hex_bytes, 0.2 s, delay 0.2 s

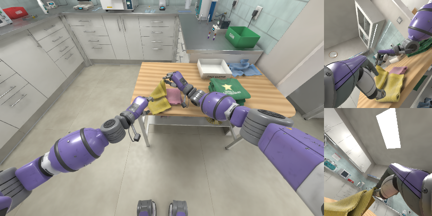R 17 392 525, -68 41 62, -30 -91 27, 0, tips 15 38 125, 16 53 126, 6 45 63, -10 43 56. L -62 432 355, 33 74 59, -36 68 -64, 30, tips 15 -16 125, 15 -78 125, 6 -44 74, -10 -40 66. Base. Head 0 52. Camera 1309, 0 78 62, 100 0 0

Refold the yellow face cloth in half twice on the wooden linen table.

7FC7FF802800800800FFF80080080080080080080080080080080080082E80980B8847C77BEA95800800800800800800800800800800800800800800800800800
